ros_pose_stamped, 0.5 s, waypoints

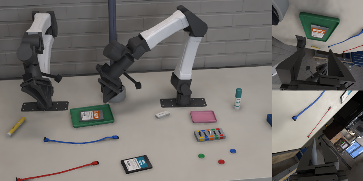R 282 -248 156, 73 23 -65, 18 84 51, 17. L 148 -38 104, 7 -68 -73, 99 11 0, 75. Camera 1703 4 1104, -85 5 -53, 5 100 0
right_pose: {position: {x: 0.2824, y: -0.2484, z: 0.1562}, orientation: {x: 0.188, y: 0.887, z: 0.209, w: 0.366}}
right_gripper: {position: 0.0165}
left_pose: {position: {x: 0.1476, y: -0.0379, z: 0.1039}, orientation: {x: 0.621, y: 0.692, z: -0.247, w: 0.273}}
left_gripper: {position: 0.0750}

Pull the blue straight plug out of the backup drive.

right_pose: {position: {x: 0.2824, y: -0.2485, z: 0.1560}, orientation: {x: 0.188, y: 0.887, z: 0.209, w: 0.366}}
left_pose: {position: {x: 0.1419, y: -0.0119, z: 0.1205}, orientation: {x: 0.628, y: 0.698, z: -0.235, w: 0.253}}
